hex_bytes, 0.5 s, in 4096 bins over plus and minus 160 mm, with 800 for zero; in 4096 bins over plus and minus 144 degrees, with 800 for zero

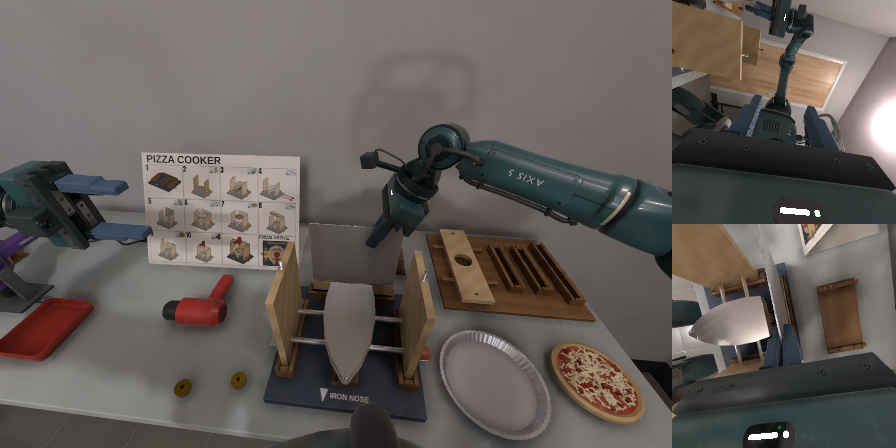R 71 333 380, -42 91 5, 11 0 99, 2. L -272 195 278, 99 1 -11, 1 -100 0, 60. Base. Camera 1296, 0 61 79, 100 0 0

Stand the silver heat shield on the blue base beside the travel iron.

78880090B800800800FFF80080080080080080074B800800800
